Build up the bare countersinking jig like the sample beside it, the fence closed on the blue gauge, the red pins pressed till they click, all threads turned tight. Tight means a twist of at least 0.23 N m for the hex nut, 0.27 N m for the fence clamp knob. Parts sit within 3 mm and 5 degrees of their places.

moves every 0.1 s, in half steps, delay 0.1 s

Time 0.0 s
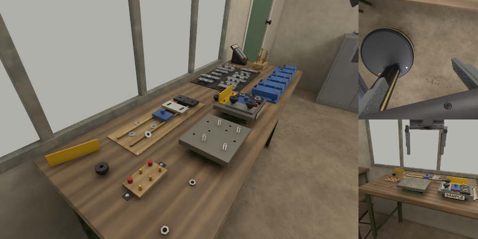C532 R619533367500600500521500598110e619445289

hold
B504499497
B513497488
R497500500 B525494477
B537491466
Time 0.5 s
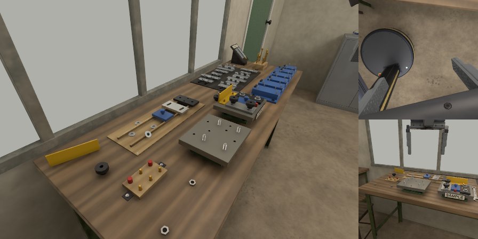C532 R619533369500600500523500597110e617445290

B547487457
B555485449
B559484445
B561483444
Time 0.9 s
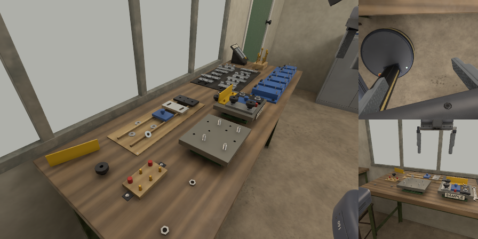C532 R614533381500600500536500593110e603445301

B560483444
B556484448
B550487454
B541489462
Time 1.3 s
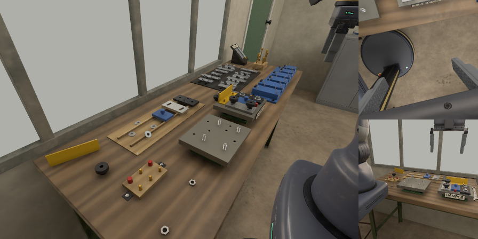C532 R610533396500600500551500586110e586445319

B530492471
B518496483
hold
hold
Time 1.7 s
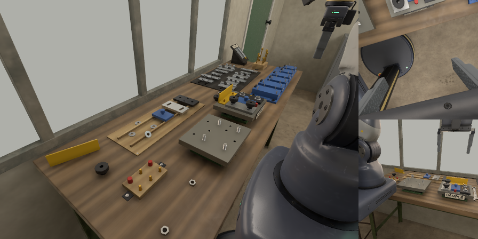C532 R609533403500600499557500582110e579445330

hold
hold
hold
hold
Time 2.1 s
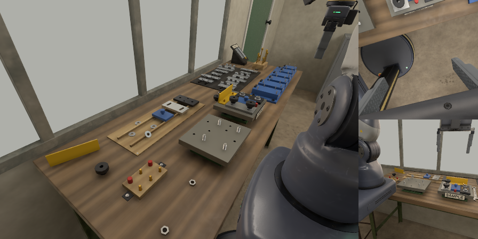C532 R609533402500600500557500582110e579445330

hold
R481494491500500500460
R460492481500500500460
R433500469500500500460
R416514461500500500460
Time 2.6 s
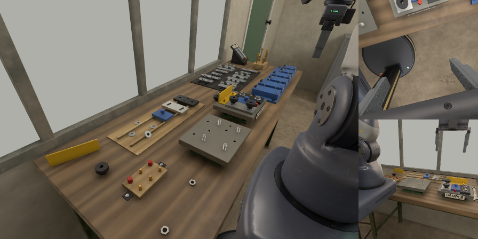C532 R605532400500600500557500582099e577444327

R407524456500500500460
R407528456500500500460
R407530456499500501460
R408532457500500503461
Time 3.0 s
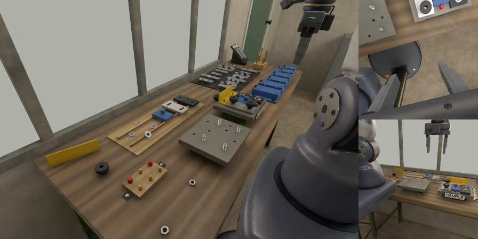C532 R586537391501600500557500582063e571442317

R410534458
R410534458
R407536458
R407538458
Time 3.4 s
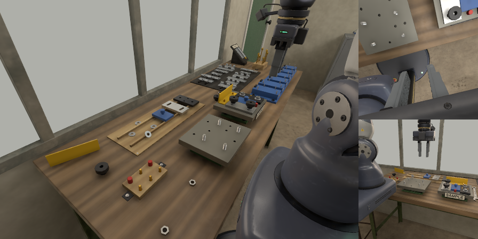C532 R567544381500600500557500582027e570442310

R410540458
R410540458
R410540458
R410540458499502501500
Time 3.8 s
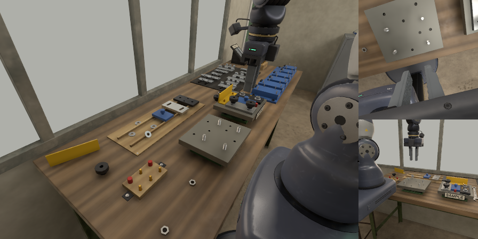C532 R547553372500600500557500582024e569442310

R410542458
R411542460
R411544460
R410544461
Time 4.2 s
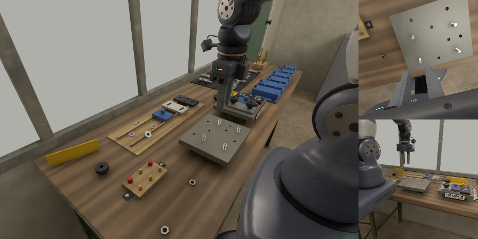C532 R528562363501600500558500581024e564442317

R408546460
R410548461
R413548461
R414550462
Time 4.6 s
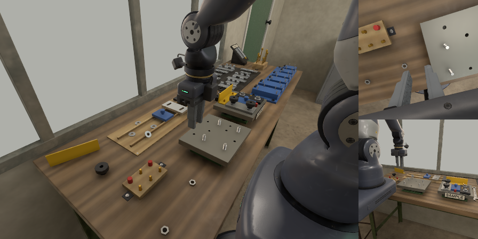C532 R509572354501600500558500581024e549446324

R416554461
R421554464
R440550473
R460542484
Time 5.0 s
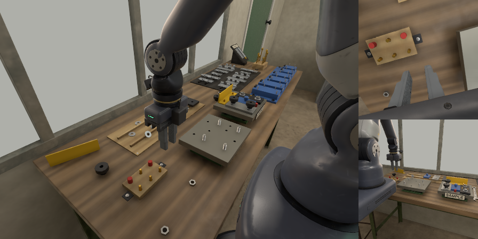C532 R491583345501600500558500581024e531453327

R481528493
R493514499
hold
R501500501
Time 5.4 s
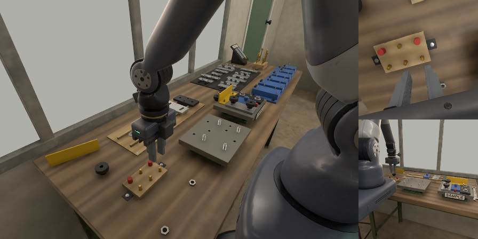C532 R486590343500600500558500581024e523457328

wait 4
R503500500
hold
R503498500
hold
hold
hold
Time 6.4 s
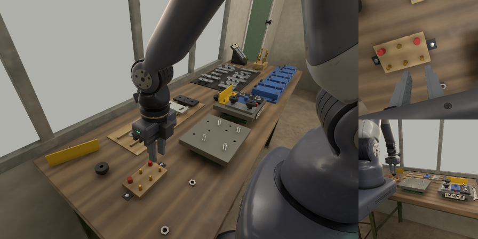C532 R486590343500600500558500581024e523457328

R506504508
R509512517500502500500
R507528513
R504544504
R503552500
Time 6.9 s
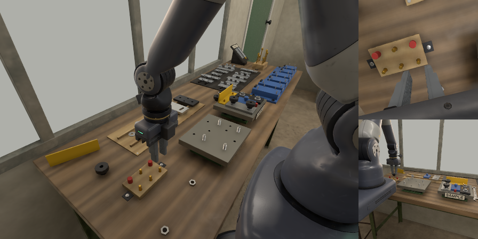C532 R487593345500600500559500581024e521459331

R501550501
R500536500
R501524499
R503514500
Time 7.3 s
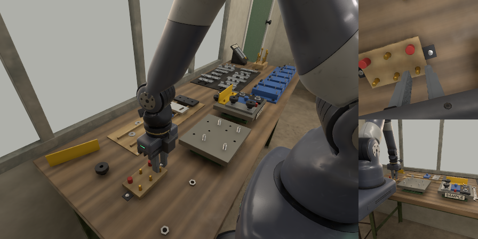C532 R487603345500600500559500581024e514466334

R501508501
hold
hold
R501498499500500500476
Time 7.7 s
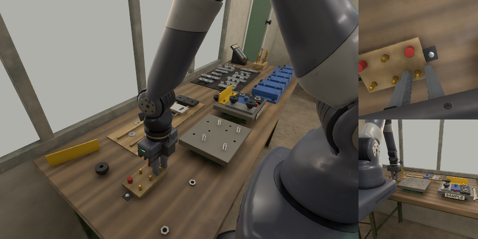C532 R487606345500600500559500581024e512467335

hold
hold
R501500501
hold
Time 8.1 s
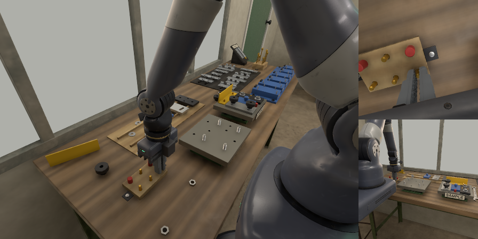C532 R487606345500600500559500581007e512467334

hold
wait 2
R503476500
R506452503
R527438518
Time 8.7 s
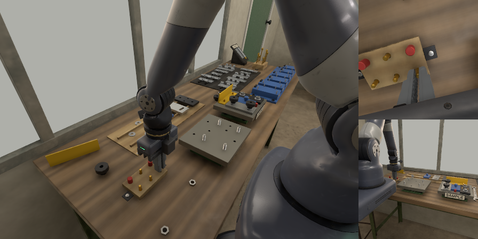C532 R487602345500600500559500581006e513466334

R552436536
R569444546
R579456553
R583466557
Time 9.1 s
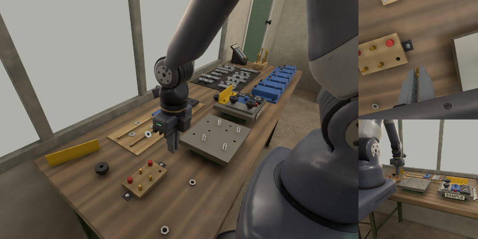C532 R498590353500600499559501581006e528456334

R586472560
R586478560
R588480559
R589484560
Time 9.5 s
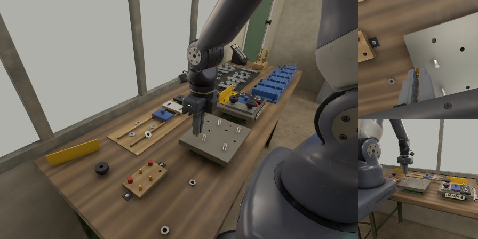C532 R517584366499600499559501581006e542451338

R588490562
R588496562
R583504557
R568518545
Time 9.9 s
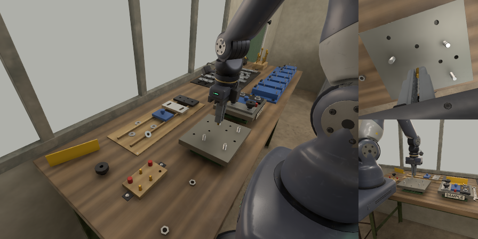C532 R535582379499600499559501581006e553450342

R543528530
R520524516
R506512506
R500504500
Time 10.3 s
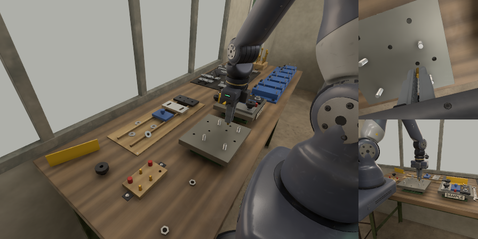C532 R543587385500600499559501581006e556453349

hold
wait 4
R499500499
hold
hold
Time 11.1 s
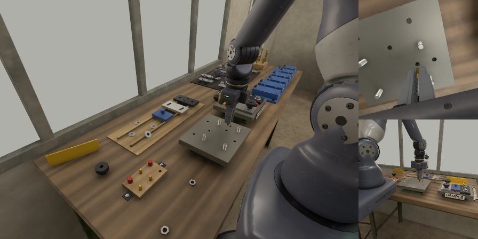C532 R543587385500600500559500581006e556453350

hold
R501508499
R500516497
R500520497
R501518499
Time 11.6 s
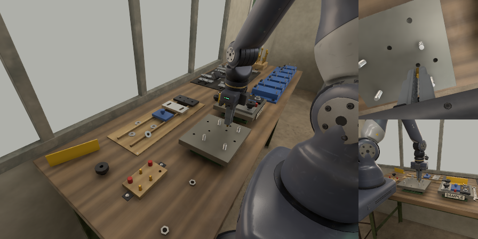C532 R543589384500600499559500581006e555454352

R500514500
R500512500
R500510500
R501510499
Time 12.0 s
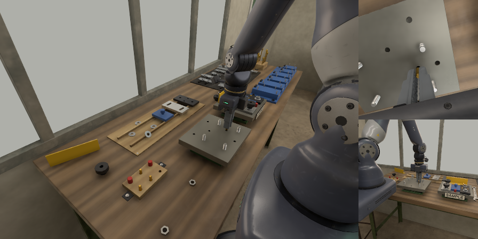C532 R543592384500600499559500581006e554456355

R501510499
R501512499
R501512499500500500500
hold
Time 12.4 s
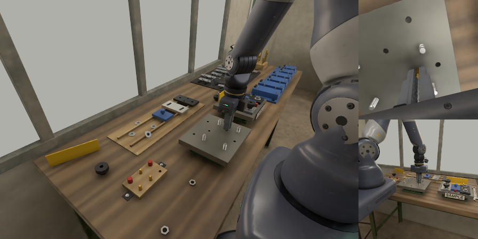C532 R543594384500600500559500581006e553457356

hold
R501504499
R501500499500500500510
hold
hold
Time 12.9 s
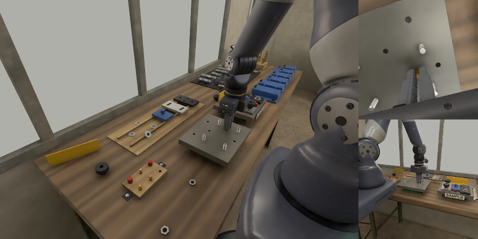C532 R543594384500600500559500581012e553457356

hold
R500496500
R500486500
R500474500
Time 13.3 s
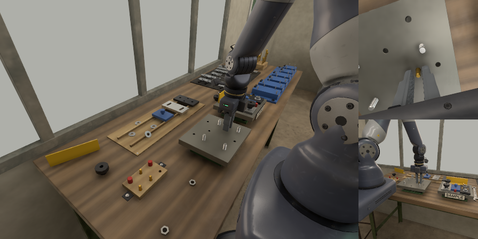C532 R543594384500600500559500581016e553457356

R500478500
R500490500
hold
hold
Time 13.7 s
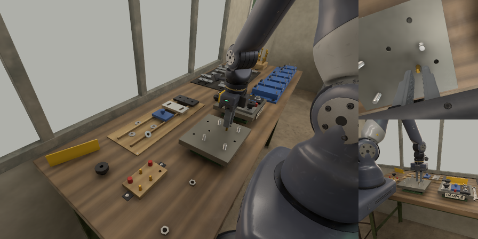C532 R543590384500600500559500581016e555454353

R501500499500500500484
hold
hold
hold
hold
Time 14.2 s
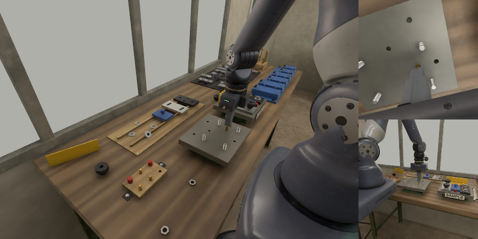C532 R543590384500600500559500581000e555454353

R500506500
R500512500
R500516500
R501518499
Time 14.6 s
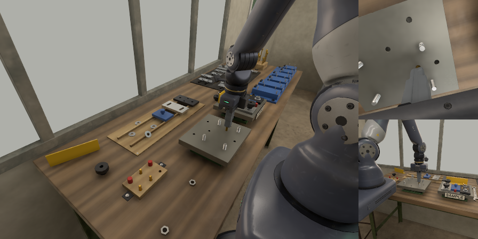C532 R543591384500600500559500581000e554455354

R500522497
R500524497
R500524497
R500526497
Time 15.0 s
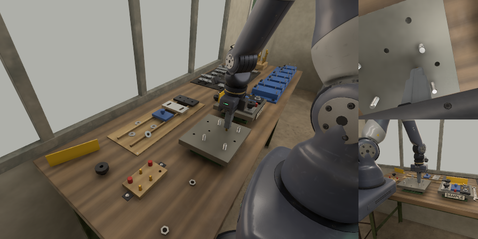C532 R543593384500600501559500581000e554456355

hold
hold
R500506497
R497484494
R474462478
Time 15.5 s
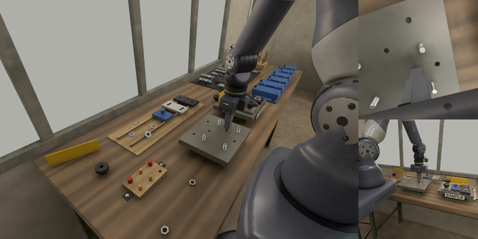C532 R543593384500600501559500581000e554456355

R450452460500500500524
R432466446
R422482440
R418492438
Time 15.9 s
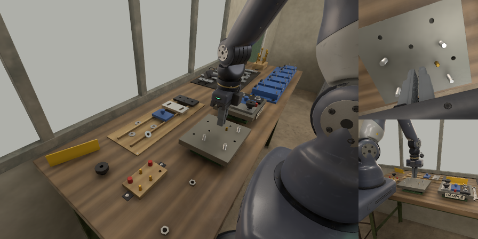C532 R533585377500600500559500581010e551451344

R418498438
R418504438
R418506438
R418510438
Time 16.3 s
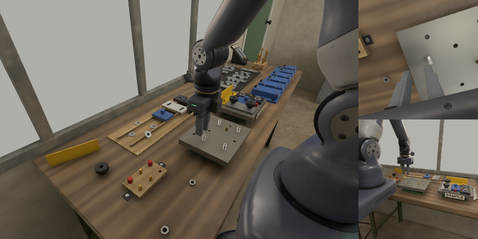C532 R516584363501600501559499581024e542451336

R418512438
R418516438
R419520440
R421526441
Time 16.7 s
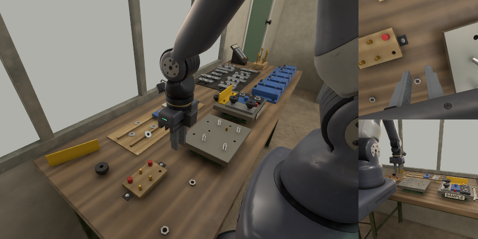C532 R498587350501600501559499581024e531453331

R428530445
R445536459
R467536474
R484526488
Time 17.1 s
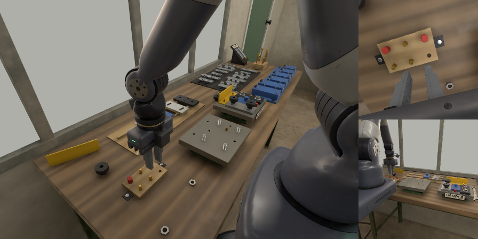C532 R483593338501600501559499581024e519460326

R497512497
R501504501499500501500
hold
hold
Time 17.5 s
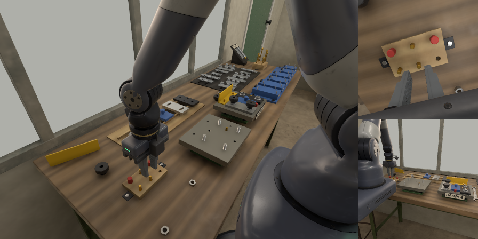C532 R481597337500600500559500581024e515462326

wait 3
R503498500
R504498501
hold
hold
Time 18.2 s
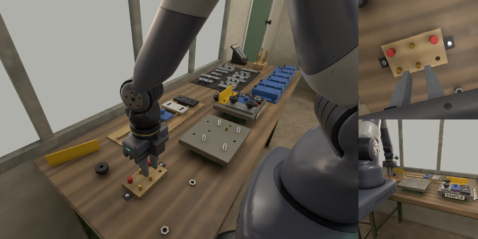C532 R481597337500600500559500581024e515462326

hold
R501512501
R501522501
R501524501
R501520501499500501500
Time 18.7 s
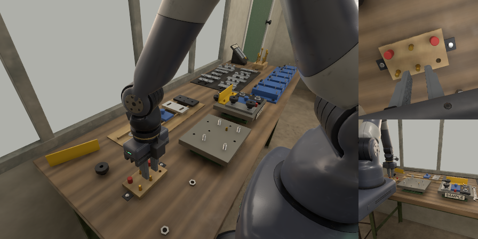C532 R481600337500600500559500581024e513464327

R503520500
R501518499
R500514500
R501508501
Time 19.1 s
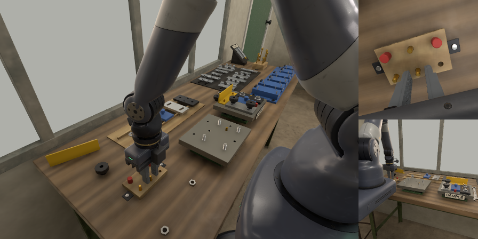C532 R481605337500600499559501581024e510467328

R501504501
hold
hold
R503498500500500500476
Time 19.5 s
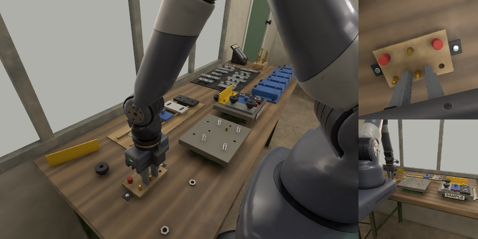C532 R481606337500600499559501581024e509468329

hold
hold
hold
hold
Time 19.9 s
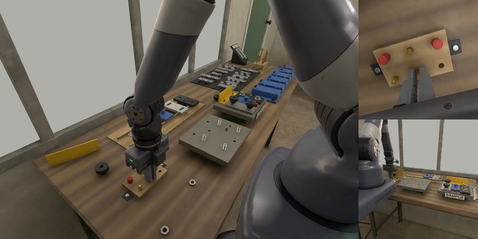C532 R481606337500600499559501581007e509468329

hold
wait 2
R500474500
R504450504
R530438523
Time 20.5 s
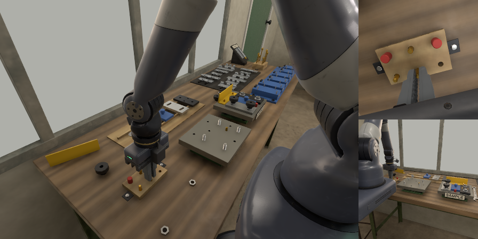C532 R481602337499600499559501581006e510467328

R559440545
R576450559
R581462566
R585470567
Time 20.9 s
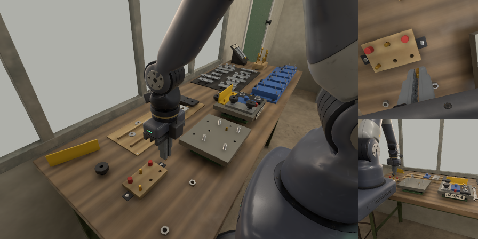C532 R494590347499600499559501581006e525457331

R585474567
R588478570
R588482570
R588486570
